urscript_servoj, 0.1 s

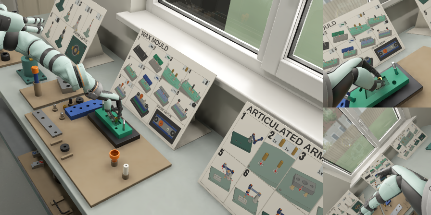R joints 126 51 -65 132 -140 80 -13, 352 100 501, 20 96 -18, 88 -26 -40, 81, tips 13 -10 103, 18 89 104, 3 90 105. L joints 61 57 -64 95 54 -65 112, 604 206 73, 15 -31 -94, -92 -38 -2, 1, tips 14 -29 105, 13 -49 105, 5 -37 58. Torso joints 242. Camera 419 -736 827, 28 76 -59, 95 -29 9
servoj([2.2035, 0.8984, -1.1429, 2.2995, -2.4496, 1.3936, -0.2277]) # right
rq_move(0) # right
set_thumb([0.013, -0.010, 0.103]) # right
set_index([0.018, 0.089, 0.104]) # right
set_middle([0.003, 0.090, 0.105]) # right
servoj([1.0646, 0.9874, -1.1203, 1.6667, 0.9391, -1.1388, 1.9624]) # left
rq_move(251) # left
set_thumb([0.014, -0.029, 0.105]) # left
set_index([0.013, -0.049, 0.105]) # left
set_middle([0.005, -0.037, 0.058]) # left
set_torso([0.242])

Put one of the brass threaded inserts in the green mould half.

servoj([1.0581, 0.9834, -1.1212, 1.6606, 0.9293, -1.1310, 1.9610]) # left
rq_move(255) # left
set_thumb([0.015, -0.035, 0.103]) # left
set_index([0.013, -0.044, 0.104]) # left
